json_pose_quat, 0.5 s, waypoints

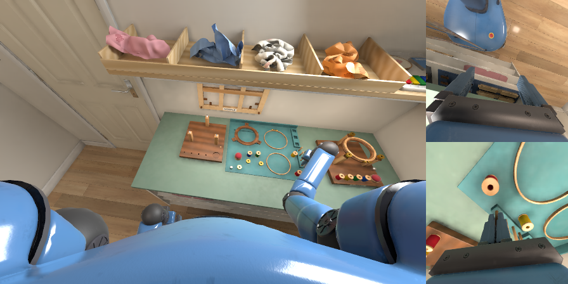R 460 -556 877, 13 -11 -99, 62 79 0, 7. L 161 212 877, 0 0 -100, 0 100 0, 94. Base. Camera 100 0 1665, 55 0 -84, 0 -100 0
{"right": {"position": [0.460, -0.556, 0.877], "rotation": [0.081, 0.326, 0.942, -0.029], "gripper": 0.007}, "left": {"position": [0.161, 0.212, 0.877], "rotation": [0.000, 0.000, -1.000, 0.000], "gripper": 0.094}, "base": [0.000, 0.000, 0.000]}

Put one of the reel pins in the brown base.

{"right": {"position": [0.461, -0.544, 0.901], "rotation": [0.082, 0.315, 0.945, -0.028], "gripper": 0.000}}
